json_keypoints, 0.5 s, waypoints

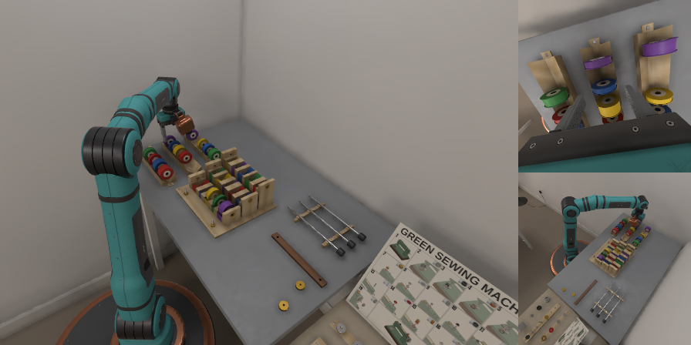R 226 636 95, 0 0 -100, 92 38 0, 72. Camera 246 -585 811, 24 76 -61, 96 -26 6
{"arm": {"points": [226.1, 636.0, 214.7, 184.0, 618.7, 94.5, 268.9, 653.8, 94.9]}}

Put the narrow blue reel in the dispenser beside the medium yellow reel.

{"arm": {"points": [225.4, 636.6, 170.8, 183.4, 618.8, 50.7, 267.9, 654.7, 50.9]}}
